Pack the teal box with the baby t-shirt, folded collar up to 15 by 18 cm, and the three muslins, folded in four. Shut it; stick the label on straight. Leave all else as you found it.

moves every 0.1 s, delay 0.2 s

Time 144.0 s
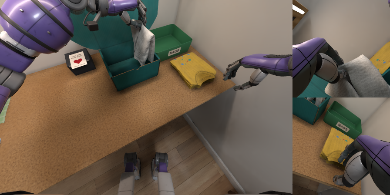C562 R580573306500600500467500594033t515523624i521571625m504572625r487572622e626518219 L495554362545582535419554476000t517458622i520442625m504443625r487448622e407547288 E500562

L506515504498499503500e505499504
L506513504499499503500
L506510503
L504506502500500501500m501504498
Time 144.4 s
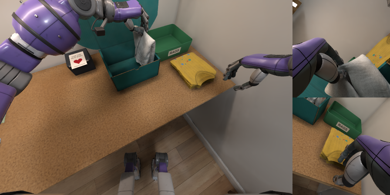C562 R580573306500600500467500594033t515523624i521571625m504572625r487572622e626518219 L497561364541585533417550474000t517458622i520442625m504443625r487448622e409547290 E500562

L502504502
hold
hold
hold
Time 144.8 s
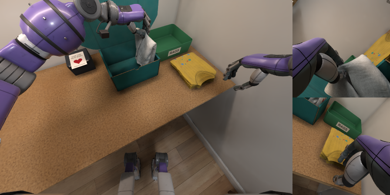C562 R580573306500600500467500594033t515523624i521571625m504572625r487572622e626518219 L499563365540586533417549474000t517458622i520442625m504443625r487448622e411548291 E500562

hold
hold
hold
hold
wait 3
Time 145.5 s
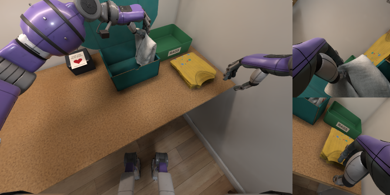C562 R580573306500600500467500594033t515523624i521571625m504572625r487572622e626518219 L499563365540586533417549474000t517458622i520442625m504443625r487448622e411548291 E500562

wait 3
L500504500
L499509500
L498513499
L496514499499500501500
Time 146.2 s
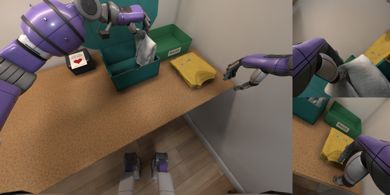C562 R580573306500600500467500594033t515523624i521571625m504572625r487572622e626518219 L499564365540586533417549474000t517458622i520442625m504443625r487448622e411548291 E500562

L494513498499500502500
L491512496498500503500
L488510494498500504500
L486509493498500504500
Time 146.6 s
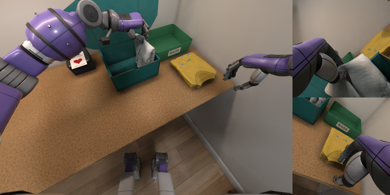C562 R580573306500600500467500594033t515523624i521571625m504572625r487572622e626518219 L497570364538587532416547473000t517458622i520442625m504443625r487448622e410550289 E500562

L486508493497500504500
L486508494497500504500
L487507494497500504500
L486507494497500505500
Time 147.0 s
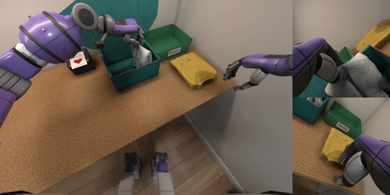C562 R580573306500600500467500594033t515523624i521571625m504572625r487572622e626518219 L491574361533590529413541472000t517458622i520442625m504443625r487448622e407550287 E500562

L487507494496500505500e493492497
L486507494496500506500
L486507494497500506500i500509497
L486507493497500506500
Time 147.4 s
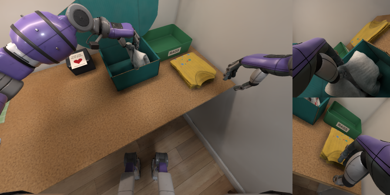C562 R580573306500600500467500594033t515523624i521571625m504572625r487572622e626518219 L485577358527593524411534470000t517458622i520442625m504443625r487448622e404549285 E500562

L487507494496500505500
L488507494496500505500
L488508495496499506500
L488509495496499507500
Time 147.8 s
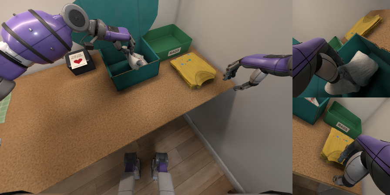C562 R580574306500600500467500594033t515523624i521571625m504572625r487572622e626518219 L479581356519596520408525468000t517458622i521443625m504443625r487448622e401547284 E500562

L489510495496500507500
L490511495496500507500
L490511496496500507500
L490511496496500507500
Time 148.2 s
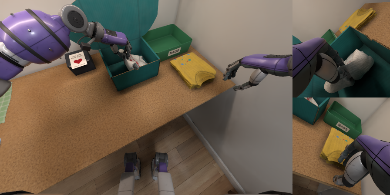C562 R580574306500600500467500594033t515523624i521571625m504572625r487572622e626518219 L473585353509599514407514467000t517458622i521443625m504443625r487448622e400545283 E500562

L492510497497500506500
L495507498498500504500
L497503499
L499501499
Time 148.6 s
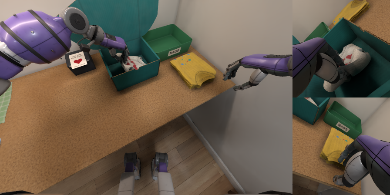C562 R580574306500600500467500594033t515523624i521571625m504572625r487572622e626518219 L469589352501600510406504466000t517458622i521443625m504443625r487448622e400545283 E500562

hold
hold
hold
L498501500499500502500
L497503499498500505500
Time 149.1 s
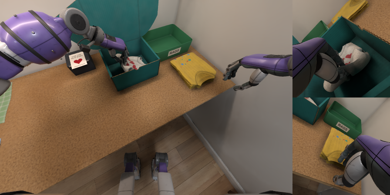C562 R580574306500600500467500594033t515523624i521571625m504572625r487572622e626518219 L469590351500600509406503466000t517458622i521443625m504443625r487448622e400545283 E500562

L496505498497499507500
L495507498497499509500
L494508498497499509500
L495508498497499510500
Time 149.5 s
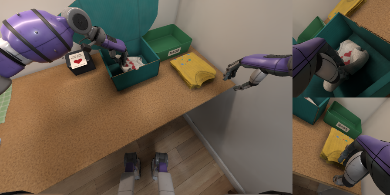C562 R580574306500600500467500594033t515523624i521571625m504572625r487572622e626518219 L467591350492600506406495465000t517458622i521443625m504443625r487448622e401544284 E500562

L496508498497499510500
L496509499497499509500
L497510499496499509500
L497511498496499509500
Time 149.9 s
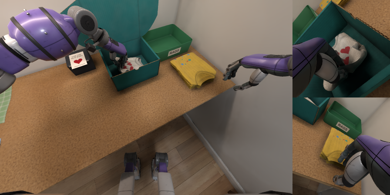C562 R580574306500600500467500594033t515523624i521571625m504572625r487572622e626518219 L464595350478598501409480465000t517458622i521443625m505443625r487448622e404543287 E500562

L497512499497500509500e509496508
L498512499497500509500
L498509500498499507500
L499506499498499505500
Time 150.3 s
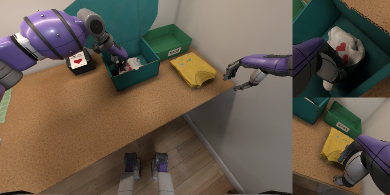C562 R580574306500600500467500594033t515523624i521571625m504572625r487572622e626518219 L463599349466594496412467465000t517458622i521443625m505443625r487448622e407542290 E500562

L499503500
L500501500
hold
hold
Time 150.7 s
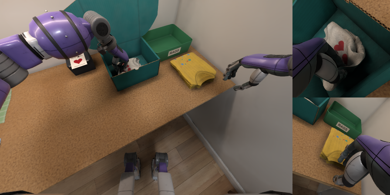C562 R580574306500600500467500594033t515523624i521571625m504572625r487572622e626518219 L462601349460591493415460465000t517458623i521443625m505443625r487448622e410542292 E500562

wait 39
L500502500t500490496
L500503500t499496499i500504499m500501500r500497500
L501503500t499506501i500497500m500496500r500491500
L501502500t498508502m500496501
L501501500t498514501i500491500m499490500r500490500
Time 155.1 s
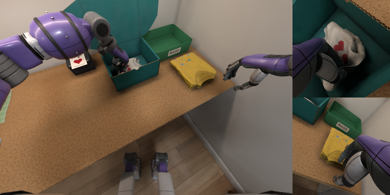C562 R580574306500600500467500594033t515523624i521571625m504572625r487572622e626518219 L462602349460592494415461465000t517459623i521443625m504443625r487447621e410542292 E500562

L501501501m499491501r500493500
Lt500506500m499492500r500494500
Li500499500r500497500
Lm500497500r500499500
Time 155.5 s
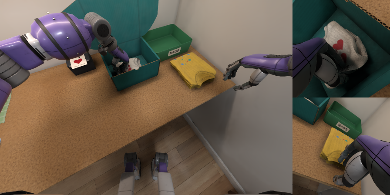C562 R580574306500600500467500594033t515523624i521571625m504572625r487572622e626518219 L462603349460592494415461465021t515471624i521435625m504435625r487436621e411542292 E500562

Lt500502500i500498500m500496500r500497500
L500499500
L501499500
L501499500m501499501
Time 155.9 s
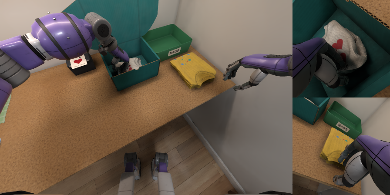C562 R580574306500600500467500594033t515523624i521571625m504572625r487572622e626518219 L463603349460592494415461465027t515474624i521433625m504430625r487432621e411542292 E500562

L501498500m501500501
L500493500
L499488500m500501500
L499482500m500502500
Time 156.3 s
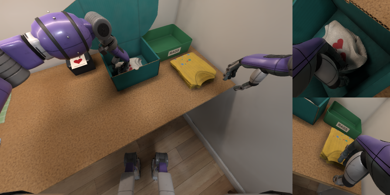C562 R580574306500600500467500594033t515523624i521571625m504572625r487572622e626518219 L463602349460592494415461465029t515475624i521432625m504429626r487431621e411542292 E500562

L499479500501500499500
L499476499501499497500m500502500
L499476499501499496500
L499476498501499496500
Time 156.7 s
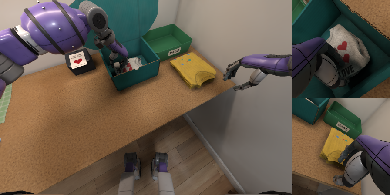C562 R580574306500600500467500594033t515523624i521571625m504572625r487572622e626518219 L462594349461592494415462465028t515475624i521432625m504431626r487431621e410539292 E500562

L499477497502498495500
L498477498501496494500
L499476497501495493500e490491494
L499477496500494493500e489492492
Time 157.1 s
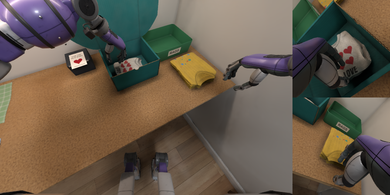C562 R580574306500600500467500594033t515523624i521571625m504572625r487572622e626518219 L462584348468595496413469462028t515475624i521432625m504432625r487431621e406536290 E500562

L499478494500494492500e489493492
L499478494500493491500
L500479493500493491500
L500482494500494493500
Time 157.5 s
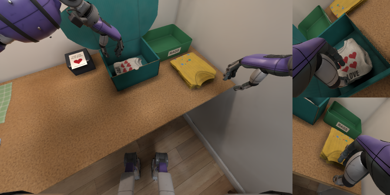C562 R580574306500600500467500594033t515523624i521571625m504572625r487572622e626518219 L462574346479598494414479454028t515475624i521432625m504432625r487431621e401533287 E500562

L500488495500496496500
L501494498500498498500
hold
hold
